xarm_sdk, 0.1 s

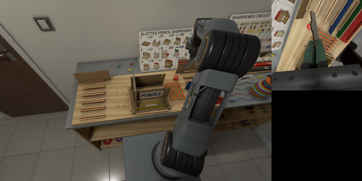R 535 -252 285, 17 -21 -96, -78 -62 0, 4. Base. Head -8 55. Camera 12 156 753, 57 -8 -82, -14 -99 0
arm.set_servo_cartesian([534.8, -251.8, 285.4, 180.0, -15.5, -51.3])
arm.set_gripper_position(33)
base.move(0.0, 0.0, 0.0)
head.move(-8.1, 54.9)

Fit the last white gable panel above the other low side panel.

arm.set_servo_cartesian([515.7, -205.9, 286.1, 179.7, -15.1, -36.8])
arm.set_gripper_position(0)
base.move(0.2, 0.0, 0.0)
